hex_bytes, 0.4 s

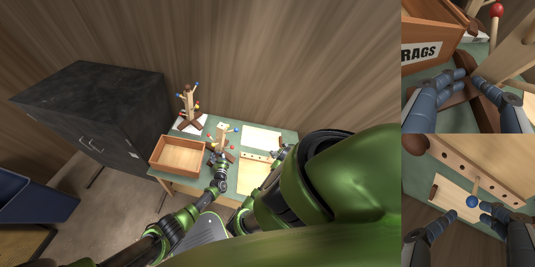R 466 717 401, 6 87 49, -90 26 -35, 36, tips 0 -27 145, 12 26 147, -12 26 147. L 100 820 438, -24 39 89, 80 -44 41, 10, tips 0 14 145, 12 -13 147, -12 -13 146. Camera 882, 0 80 60, 100 0 0

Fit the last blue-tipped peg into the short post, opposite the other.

83F83F92D7EC7F97F1B72800800800800800800800800800800800800800800800E14800800800800800800800800800
